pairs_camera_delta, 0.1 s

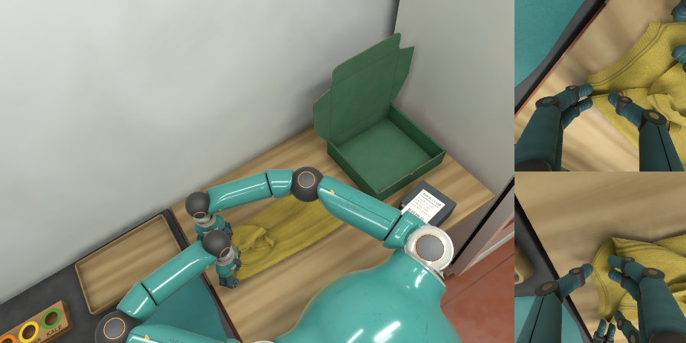R -127 218 1273, 14 55 83, 94 -34 6, 21, tips 0 -19 146, 12 18 147, -12 19 147. L -69 309 1206, 14 53 83, 29 -83 48, 21, tips 0 20 145, 12 -19 147, -12 -18 146. Base. Camera 1189, -15 -54 -83

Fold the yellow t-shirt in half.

R: position x=+1 y=+4 z=+6 rotation rx=+0.1 ry=+0.0 rz=+0.0 grip=-1 thumb thumb_x=+0 thumb_y=+0 thumb_z=+0 index index_x=+0 index_y=+0 index_z=+0 middle middle_x=+0 middle_y=+0 middle_z=+0 | L: position x=+1 y=+3 z=+5 rotation rx=+0.1 ry=-0.1 rz=+0.0 grip=-1 thumb thumb_x=+0 thumb_y=+0 thumb_z=-1 index index_x=+0 index_y=+0 index_z=+0 middle middle_x=+0 middle_y=+0 middle_z=+0 | base forward=+0 left=+0 turn_left=+0.0
